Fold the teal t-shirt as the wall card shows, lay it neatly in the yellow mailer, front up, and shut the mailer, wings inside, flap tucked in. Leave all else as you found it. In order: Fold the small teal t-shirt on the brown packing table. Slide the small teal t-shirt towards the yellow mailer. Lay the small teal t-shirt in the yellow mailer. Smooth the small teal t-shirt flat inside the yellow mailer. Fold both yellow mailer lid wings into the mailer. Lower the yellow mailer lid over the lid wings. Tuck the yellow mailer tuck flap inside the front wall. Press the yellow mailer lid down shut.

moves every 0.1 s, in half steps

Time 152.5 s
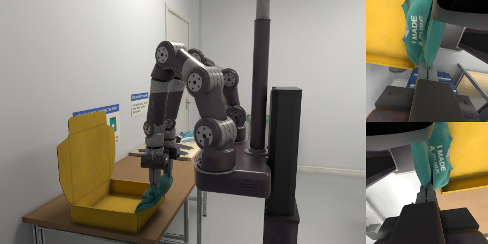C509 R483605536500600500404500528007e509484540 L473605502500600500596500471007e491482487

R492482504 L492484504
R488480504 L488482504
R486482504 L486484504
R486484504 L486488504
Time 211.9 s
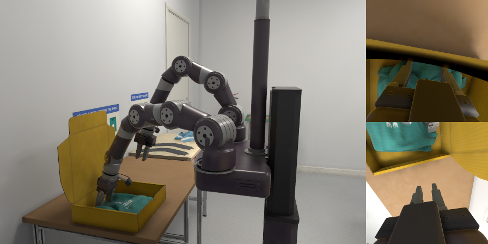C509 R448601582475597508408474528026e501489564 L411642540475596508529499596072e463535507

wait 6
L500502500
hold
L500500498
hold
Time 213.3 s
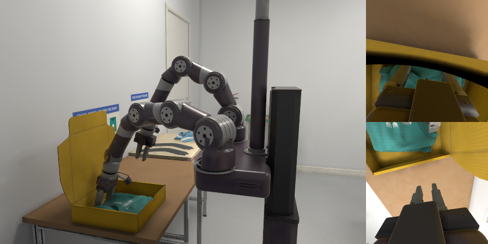C509 R448601582475597508407474528026e501489564 L411640540475597508529500596079e463534506

L502458500
L502448500
L502446498
L504446496500500502500
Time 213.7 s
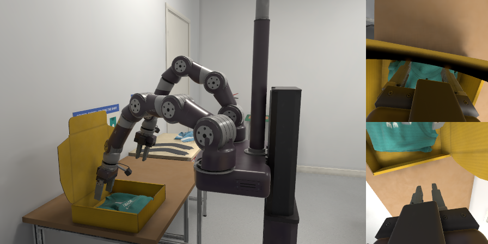C509 R448601582475597508407474528026e501489564 L411629540474596507529500596079e465525506

L506446494500500504500
L510446492500500504500
L512446490500500504500
L514448488502500504500
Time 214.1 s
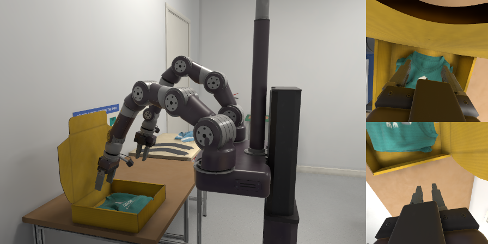C509 R448601582475597507407474528026e501489564 L413618539471595508529501596079e468514504

L518448488
L520448486500498502500
L522450484500498504500
L524454482500500504500
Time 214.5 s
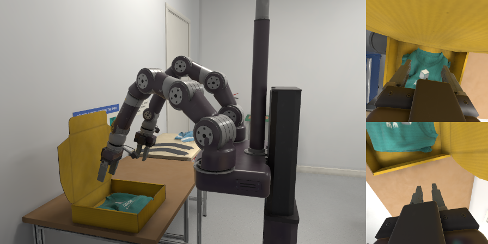C509 R448601582475597507407474528026e501489564 L417607536468594509528501596079e473503501

L522458484
L518468486500500502500
L514478490
L508488494
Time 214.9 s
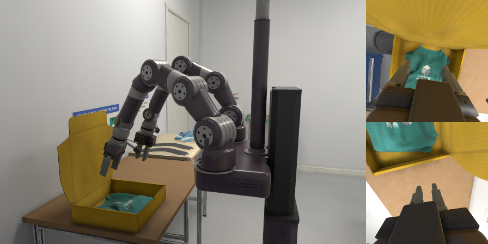C509 R448601582475597508407474528026e501489564 L421601534467594509528501596079e477496498

hold
hold
B499500500
B491500500
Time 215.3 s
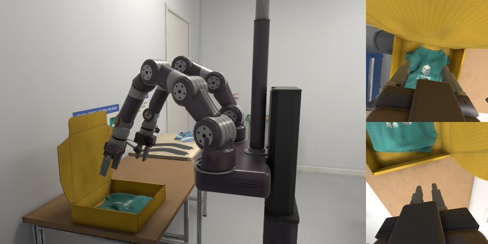C509 R448601582475597508407474528026e501489564 L421601534467594509528501596079e477496498

B478500500
R508494496500500500500 B470500500
B474500500
B487500500
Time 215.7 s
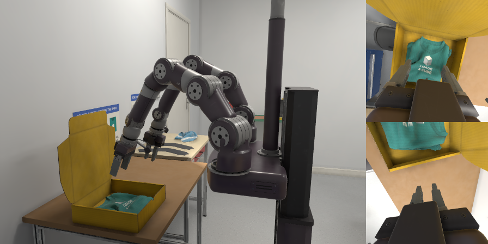C509 R460600578475596508408474528026e511488561 L433600530466594509529501596079e487495495

hold
L484510504
hold
hold
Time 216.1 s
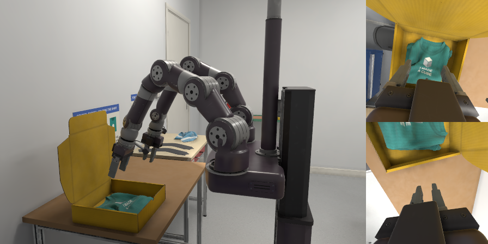C509 R457602579476597507407475528026e511489561 L430602531467594509528501596079e487496495

hold
hold
hold
hold
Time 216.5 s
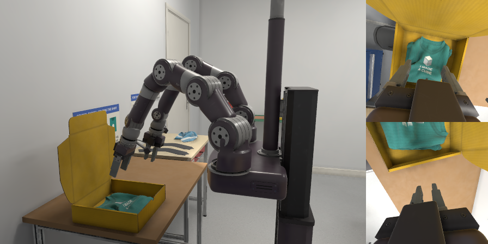C509 R458601578476597507407475528026e511489561 L431601531467594509528501596079e487496495

hold
hold
R500494502502500502500
R488490510504502506500
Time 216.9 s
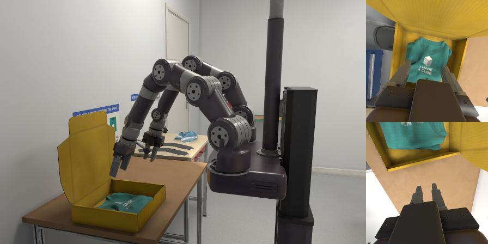C509 R458600579475596508408473528026e511489561 L431601531467594509528501596079e488496495

R472484522506506514500
R456476532510508522500
R442466535510510530500
R428452535508510538500e498498508 Le498504500
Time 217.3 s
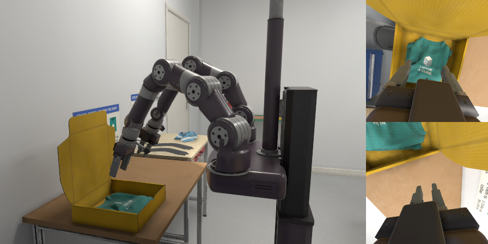C509 R446595586459590516416456531026e512489562 L431601531467594509528501596079e487496495

R416438529504508544500e500496510
R410428515496502550500e502498510
R408418499488496552500e504500512
R418412483480488548500e504498516
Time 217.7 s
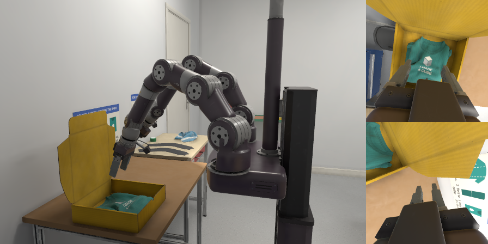C509 R427580588430571512436431535026e512488564 L431601531467594509528501596079e488496495

R434414471474480540500e502496520 Le498504502
R456422466470474530500e504498524
R480438468470468518500
R504452476476466506500
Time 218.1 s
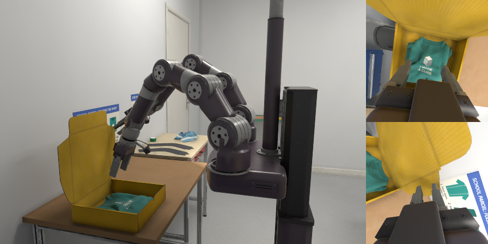C509 R419565582419556483442428538026e513487568 L431601531467594509528501596079e488496494

R524468488480468494500
R542484500484470482500
R556496513488474474500
R566506523492480468500
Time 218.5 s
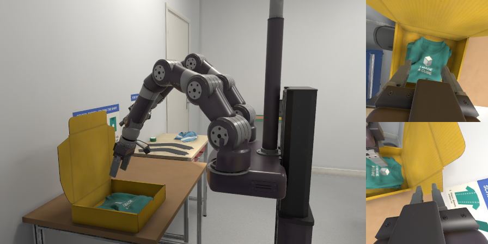C509 R428562583433564462426441532026e515485574 L431601531467594509528501596079e488496494

R570512529496486464500
R568512533500492464500
R564512533502496468500
R556510529502498472500
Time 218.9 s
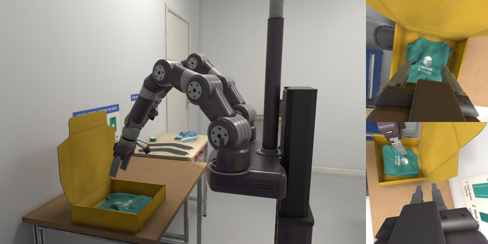C509 R442565591452578459412461528026e518485578 L431601531467594509528501596079e488496494

R542508522502498478500
R528504514502498484500
hold
R504498500502500498500
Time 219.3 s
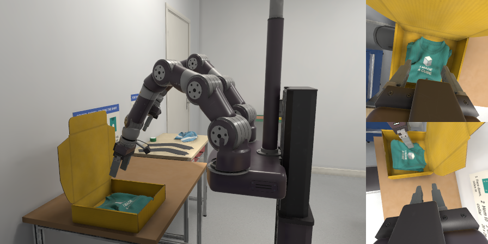C509 R447566594460582459409469527026e518485580 L431601531467594509528501596079e488496494

hold
hold
L508504492500500498500
L514510488500500496497
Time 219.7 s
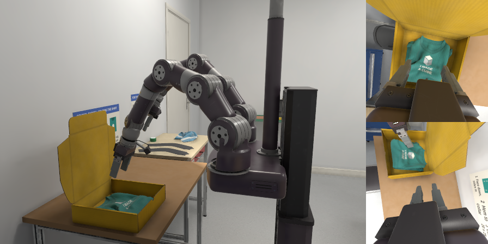C509 R447566594460582460409469527026e518485579 L432602530468594509528501596079e488496494

L522516482498500494500
L528524474498500492500
L534530470498500490497
L538534468498500490494
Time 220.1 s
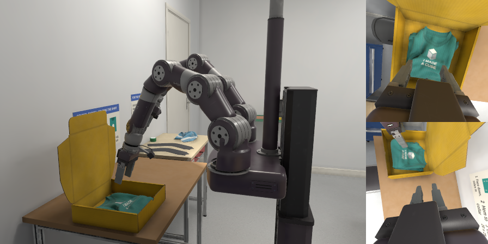C509 R447566594460582460409469527026e518485580 L438607525474596507529500596070e487497494

L538536466496500488500
L536538468496500488497
L532538472496500488500
L530536476496500486497
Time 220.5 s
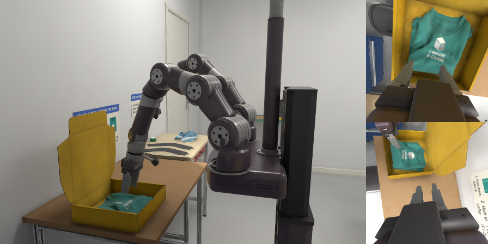C509 R447566594460582460409469527026e518485580 L446616519482598505529501596064e485499494

L524534482498500486500
L518534486498500488500
L512536490498500490500
L506536494498500494500
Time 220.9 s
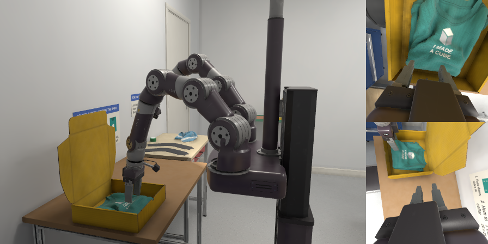C509 R447566594460582460409469527026e518485580 L449624517491600503528500596064e482504495

L504534496
L502532498500500500497
L502532498500500500497
L500532498
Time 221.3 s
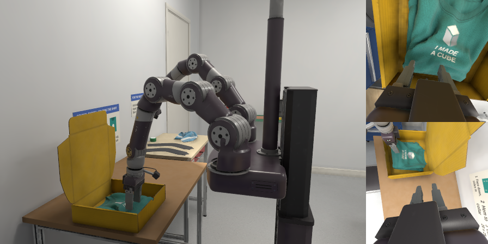C509 R447566594460582460409469527026e518485579 L449632516492600502529500596061e479511496

L500532500
L500530500
L500526498
L500520498
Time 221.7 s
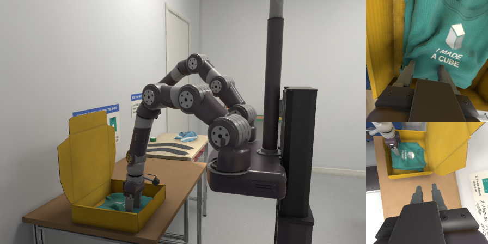C509 R447566594460582460409469527026e518485579 L449638516492600502529500596061e478517498

L500514498
L500510498
L500506498
hold
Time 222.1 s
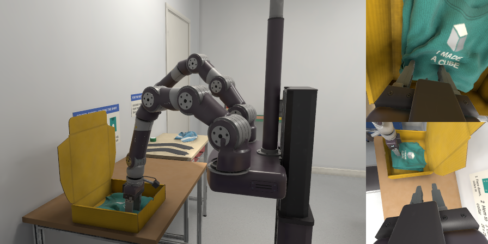C509 R447566594460582460409469527026e518485579 L448640517492600502529500596061e477519498

hold
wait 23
L502488498
L502474498
L504460496
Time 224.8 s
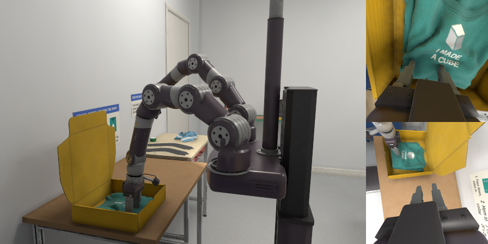C509 R447566594460582460409469527026e518485580 L449637516491600502529500596061e478517497

L504448494
L504444492
L504444490502502500500
L502444488502508502500
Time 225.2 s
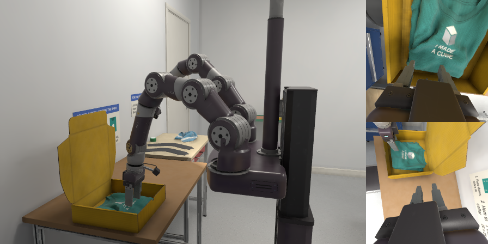C509 R447566594460582460409469527026e518485580 L449625515491600504530499595061e481507494

L500446484502512504500
L500448480502514504500
L500450476500514504500
L500458478500510504500
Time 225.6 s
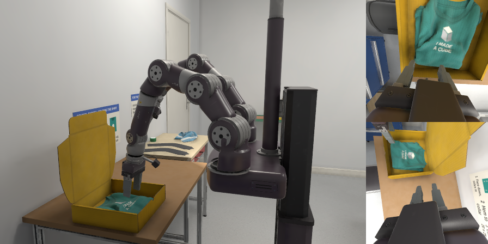C509 R447566594460582460409469527026e518485580 L449614511488599506540500592061e484497489

L500470484500506502500
L502486490500504500500
hold
hold
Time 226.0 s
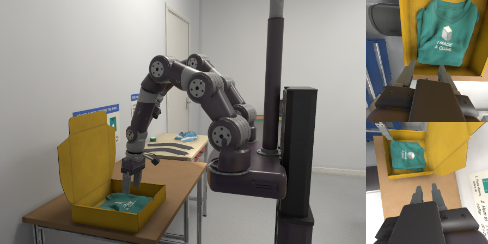C509 R447566594460582460409469527026e518485580 L449611510488599506542500591061e486493487

L500498498
hold
L494496498500502504500
L478492496502504508500
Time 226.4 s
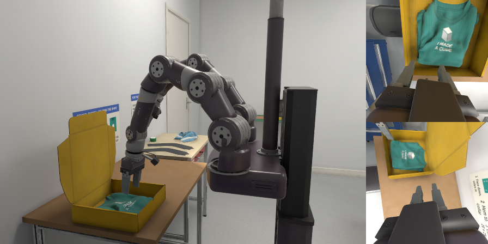C509 R447566594460582460409469527026e518485580 L448611509486599506543500590061e486493487

L456484494504508516500
Re498504500 L434474491504514524500e486492486
L414464489506520530500
L398452491508526538500
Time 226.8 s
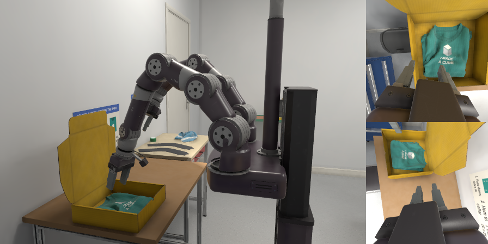C509 R447566594460582460409469527026e518485579 L432605508469594513553505585061e483492483

L388436491508530544500
L388422491508536546500
L394412491510542546500e486486456
L408408491510546544500e490490452
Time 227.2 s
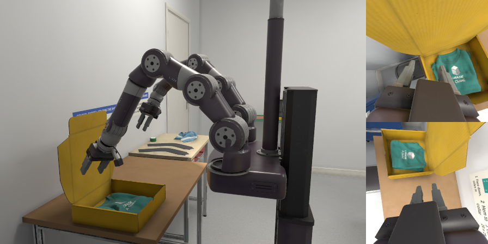C509 R447566594460582460409469527026e518486579 L409589507447579532571520568061e481489475

L428406487508550542500e494490450
L452412482504554536500e494488450
L478424476498556528500e496488450
L502440464494556520500e498490450
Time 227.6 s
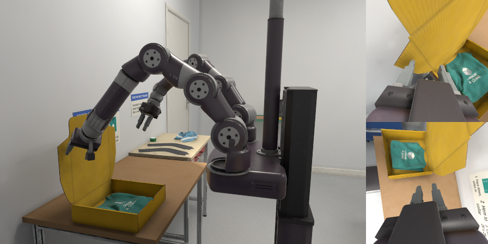C509 R447566593460582460409469527026e518485579 L400572503448565555585538535061e480486465

L522456452490554512500
L537472440486552504500
L545484432482546498500
L549494424480540494500
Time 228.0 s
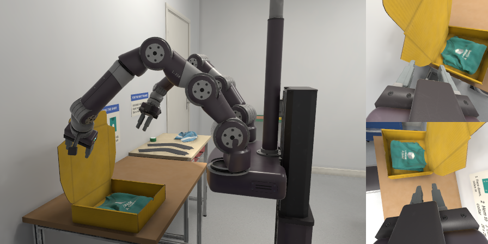C509 R447566593460582460409469527026e518485579 L408566490468571563591542498061e482484455

L551500422480534490500
L549502426480526488500
L541502438482520488500
L530502452486514490500
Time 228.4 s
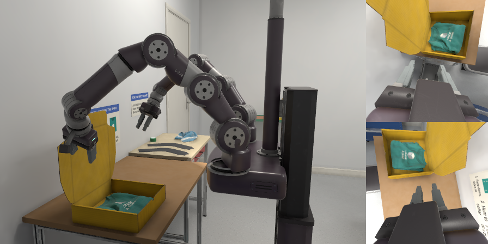C509 R447566593460582460409469527026e518485579 L417567475485581557591533476061e483482449

L520502470492508494500
L510500488496504498500
hold
hold
hold
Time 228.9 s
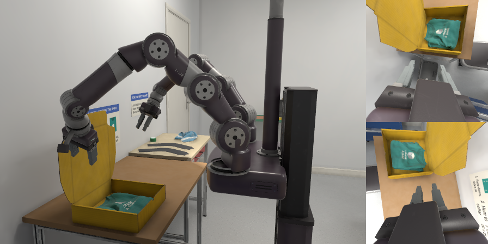C509 R447566593460582460409469527026e518486579 L419567473488582555591531473061e484482448

hold
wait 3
R496498502 L496498504
R490498504500500500505 L486496506
R482498504 L476494508
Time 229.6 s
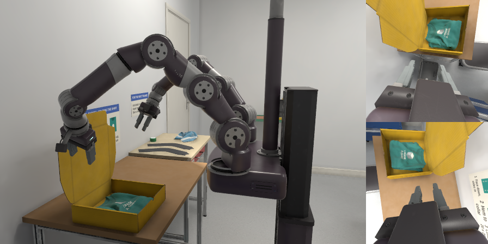C509 R445566594460583460409469527031e517486580 L416567474488582555591531473061e482482448

R474496506500500500506 L470494510500500500497
R468496508 L464494514
R464496510500500502505 L458492518
R462496508 L456492518502500500500
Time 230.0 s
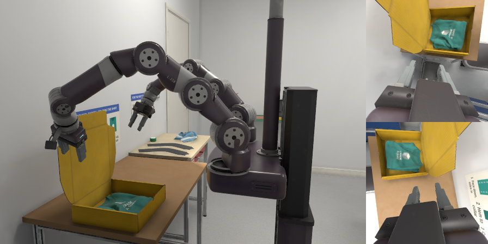C509 R437565596460582460409469527042e513491581 L407566477489583555591530473058e477487449

R462498508500502502506 L458494520502500500497
R462498508 L460496520
R464498508500500500504 L462498520
R466498504 L462496520
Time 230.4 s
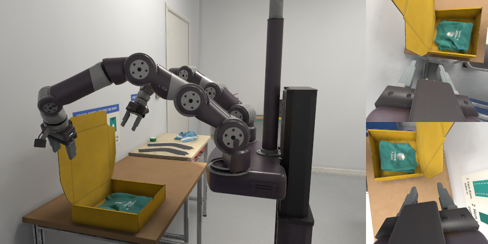C509 R429565598461583460409470527052e507498583 L398565481490582556591530472055e471494451

R468500502 L464498522500498502497
R466506498 L464500522
R464514494 L466504524
R468518486 L470512530502500500500
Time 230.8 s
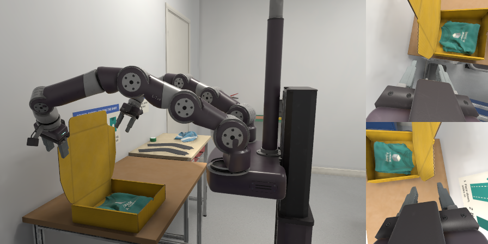C509 R421568597461583460409470527052e502507584 L390566486489583555591530473052e465503454

R474522482500502502497 L474520534
R482524478 L486526534
R488522476500500502497 L498526532500500502496
R492522474 L508528530
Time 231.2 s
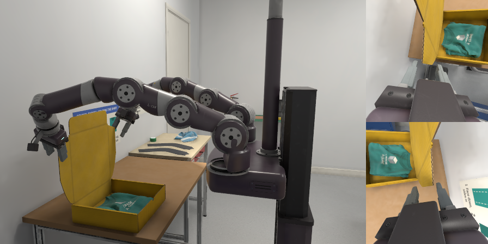C509 R416573593460582460409469527047e499511582 L387572494490583555591530473048e461511457

R492524474 L510528532
R494524474 L508526528
R496522478 L508524524500500500497
R496514484 L508518518
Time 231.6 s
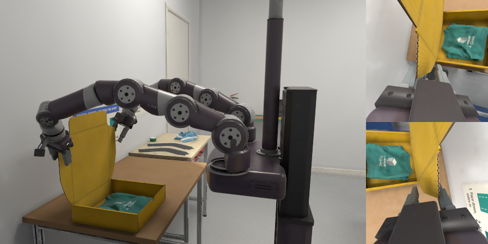C509 R414578588460582460409469527047e497512580 L388578500490583556591530472045e461512461

R500508488500500500495 L508512512
R506504490 L510504506
R512500494500500500494 L514500500500500500492
R518500494 L518498494
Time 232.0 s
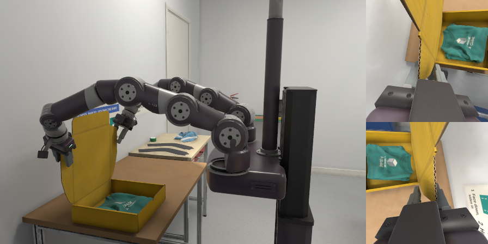C509 R415580586460582460409469527037e497511579 L390580501489582555591530473037e462510462

R522498494500500500494 L522498492500500502494
R524500494 L524500492
R526500492500500500495 L526500492500500500494
R526502492 L526500492
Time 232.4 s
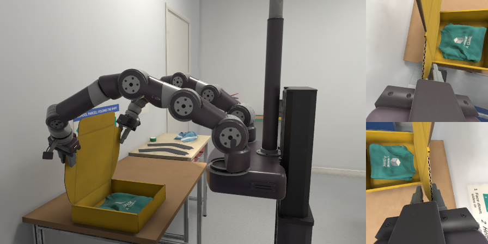C509 R420580585460582460409469528026e500506578 L395580499489582556591531473025e465505461

R526502492500500500494 L524502492500500498494
R524502492 L524502492
R524502492500500500494 L524504492500500500494
R524504492 L524504492
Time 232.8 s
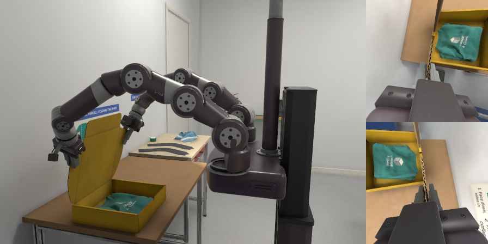C509 R425581583459582460409469528014e502501577 L399581498489582556591531473013e467501460

R522504494 L522504494
R518504496 L518504496
R514502496 L514502496
hold
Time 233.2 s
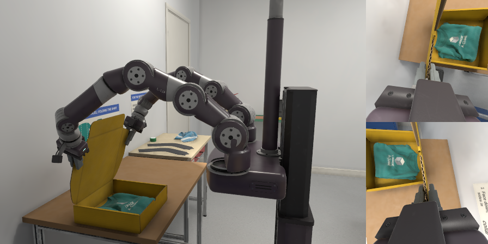C509 R428582582460582460409469528014e504499577 L403582497489582556591531473013e469498460

hold
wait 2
R502496500504500498500 L502496500496500500500
R504494500506502494500 L502494498492498500500
R504492500510502492500 L504492498490496500500
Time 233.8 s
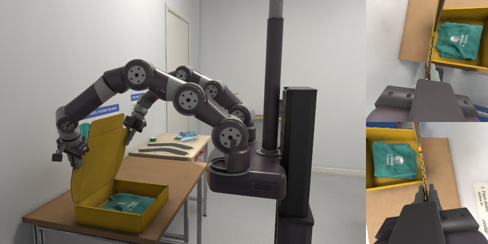C509 R428582582461584462409470528014e504498576 L403582497489584553592530473013e469498460

R504492500512502492500 L504492496486496500500
R504492500512504492500 L504492496484496500500
R504492500510504492500 L502492498486496500500
R504492500510504492500 L502492498488496500500
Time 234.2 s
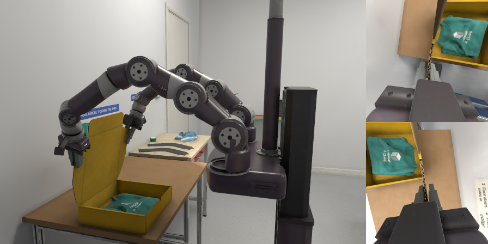C509 R428580583466589470407474527014e504497573 L403581496488589544593526472013e471496463

R502494500508502494500 L502492498490498500500
R502496500506502498500
L502496500
R504498498500500500500
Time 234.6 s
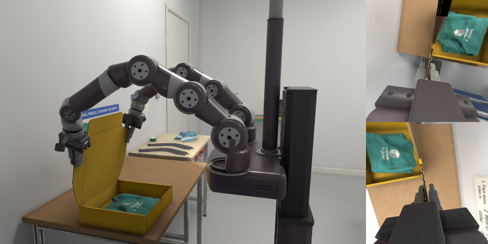C509 R428580583468591474407475528014e504496572 L403580496488591540593525472013e471495464

R502498498500500500496 L502498500500500502496
R502498500
R502498500500500500497 L502498500500500500496
L502498500500500500497
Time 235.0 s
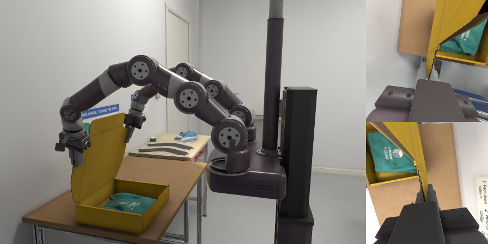C509 R428580583468591474407476528007e503496572 L403580496488591540593525472008e471495464

R502496500500500502497 L502498498
hold
hold
L502498498500500502497
